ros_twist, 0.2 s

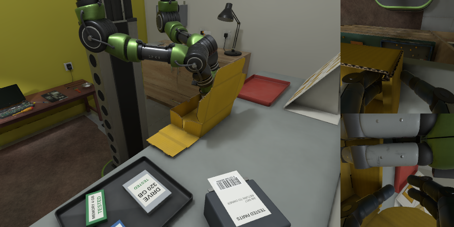R 453 132 90, 10 88 -47, -17 48 86, 19, tips 0 -13 141, 12 24 147, -12 24 147. L 393 124 26, 14 -23 -96, 4 97 -22, 5, tips 0 12 143, 12 -11 145, -12 -10 145. Base. Camera 794 -556 435, -59 62 -52, 74 68 -3

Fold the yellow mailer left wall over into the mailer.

right_twist: {linear: {x: -0.003, y: -0.010, z: -0.040}, angular: {x: 0.00, y: 0.00, z: 0.00}}
right_gripper: {position: 0.034}
right_thumb: {thumb_x: 0.000, thumb_y: -0.020, thumb_z: 0.005}
right_index: {index_x: 0.000, index_y: 0.000, index_z: 0.000}
right_middle: {middle_x: 0.000, middle_y: 0.000, middle_z: 0.000}
left_twist: {linear: {x: -0.002, y: -0.002, z: 0.001}, angular: {x: 0.00, y: 0.00, z: 0.00}}
left_gripper: {position: 0.000}
left_thumb: {thumb_x: 0.000, thumb_y: 0.000, thumb_z: 0.000}
left_index: {index_x: 0.000, index_y: 0.000, index_z: 0.000}
left_middle: {middle_x: 0.000, middle_y: 0.000, middle_z: 0.000}
cmd_vel: {linear: {x: 0.000, y: 0.000}, angular: {z: 0.00}}
